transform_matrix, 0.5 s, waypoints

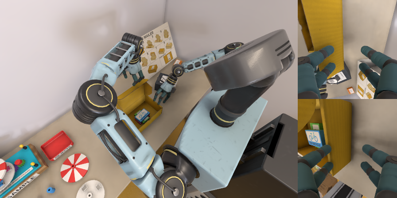R 375 -171 844, 3 59 -81, -3 -81 -59, 54, tips 18 -36 131, 19 34 131, -19 34 131, -19 -36 131. L 487 -53 1055, 13 -6 -99, 99 -5 14, 46, tips 18 31 131, 19 -31 131, -19 -31 131, -19 31 131. Base. Camera 80 299 1595, 38 -46 -80, -75 -67 3
right matrix: 0.999 -0.034 0.035 0.375 -0.048 -0.805 0.591 -0.171 0.008 -0.592 -0.806 0.844; gripper: 0.054; thumb: 0.018 -0.036 0.131; index: 0.019 0.034 0.131; middle: -0.019 0.034 0.131; ring: -0.019 -0.036 0.131
left matrix: 0.056 0.989 0.134 0.487 0.997 -0.049 -0.056 -0.053 -0.049 0.136 -0.989 1.055; gripper: 0.046; thumb: 0.018 0.031 0.131; index: 0.019 -0.031 0.131; middle: -0.019 -0.031 0.131; ring: -0.019 0.031 0.131
base: 0.000 0.000 0.000

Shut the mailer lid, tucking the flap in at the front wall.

right matrix: 0.999 -0.036 0.032 0.375 -0.048 -0.810 0.585 -0.169 0.005 -0.586 -0.810 0.841; gripper: 0.039; thumb: 0.018 -0.030 0.130; index: 0.019 0.025 0.130; middle: -0.019 0.025 0.130; ring: -0.019 -0.027 0.130
left matrix: 0.058 0.989 0.135 0.488 0.997 -0.050 -0.060 -0.052 -0.052 0.138 -0.989 1.054; gripper: 0.047; thumb: 0.018 0.032 0.131
